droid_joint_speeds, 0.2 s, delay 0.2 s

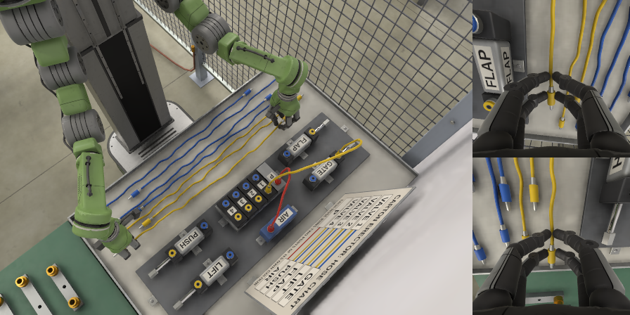R joints 24 8 35 69 58 -141 30, 522 -375 52, 6 4 -100, 100 3 7, 1, tips 18 -7 148, 18 10 148, -18 13 147, -18 -12 146. L joints 8 -4 53 60 52 -134 46, 534 254 51, 5 -2 -100, -100 -7 -5, 2, tips 19 8 148, 18 -10 147, -18 -12 146, -18 13 146. Torso joints 753. Base. Camera 881 -293 1159, -29 28 -91, 67 74 1

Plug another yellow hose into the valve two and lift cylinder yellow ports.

[0.16, -0.20, 0.17, 0.25, 0.18, 0.29, 0.26, 1.00, 0.000, 0.000, 0.000, 0.000, 0.000, 0.000, 0.000, 0.000, 0.000, 0.000, 0.000, 0.000, -0.02, -0.24, 0.15, 0.31, -0.18, 0.30, 0.43, 1.00, 0.000, 0.000, 0.000, 0.000, 0.000, 0.000, 0.000, 0.000, 0.000, 0.000, 0.000, 0.000, 0.000, 0.000, 0.000, 0.00]
